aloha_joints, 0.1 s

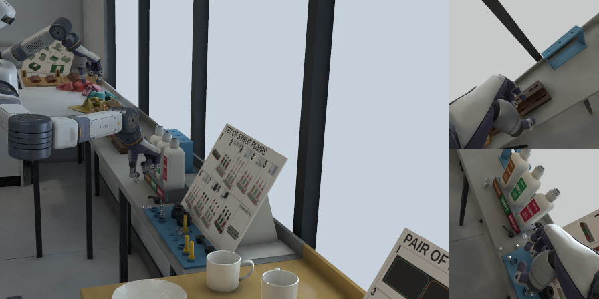R joints 78 83 -81 124 84 -51 4, 460 -288 116, 0 0 -100, 79 61 0, 11, tips 17 28 106, 17 66 107, 6 44 74, -10 40 66, -22 39 60. L joints 116 90 -81 122 87 -88 30, 427 404 308, 1 4 -100, -100 1 -1, 23, tips 15 -21 124, 15 -73 126, 6 -43 74, -10 -40 66, -22 -39 59. Torso joints 631. Base. Camera 44 -1988 659, 36 90 -25, 93 -36 4
[2.020, 1.566, -1.422, 2.122, 1.522, -1.535, 0.527, 0.24, 0.015, -0.021, 0.124, 0.015, -0.073, 0.126, 0.006, -0.043, 0.074, -0.010, -0.040, 0.066, -0.022, -0.039, 0.059, 1.359, 1.441, -1.414, 2.160, 1.472, -0.895, 0.076, 0.12, 0.017, 0.028, 0.106, 0.017, 0.066, 0.107, 0.006, 0.044, 0.074, -0.010, 0.040, 0.066, -0.022, 0.039, 0.060, 0.631, 0.000, 0.000, 0.000]

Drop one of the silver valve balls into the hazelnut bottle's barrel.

[2.023, 1.611, -1.404, 2.086, 1.559, -1.539, 0.472, 0.24, 0.015, -0.021, 0.124, 0.015, -0.074, 0.125, 0.006, -0.044, 0.074, -0.010, -0.040, 0.066, -0.021, -0.039, 0.059, 1.318, 1.392, -1.437, 2.135, 1.458, -0.850, 0.021, 0.12, 0.017, 0.028, 0.106, 0.017, 0.066, 0.107, 0.006, 0.043, 0.074, -0.010, 0.040, 0.066, -0.021, 0.039, 0.060, 0.631, 0.000, 0.000, 0.000]
